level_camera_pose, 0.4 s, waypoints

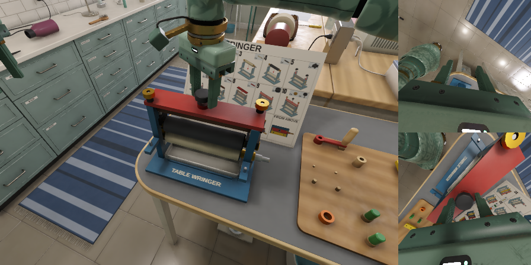R 11 245 355, -1 100 0, -61 -1 79, 47. L -414 214 369, -1 100 0, 7 0 100, 54. Base. Head 7 45. Camera 500, 0 71 70, 100 0 0
R503561339499600500439499579047 L397553342499600500507500600054 B500500500 E500500

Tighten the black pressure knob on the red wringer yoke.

R503561339499600501402499520047
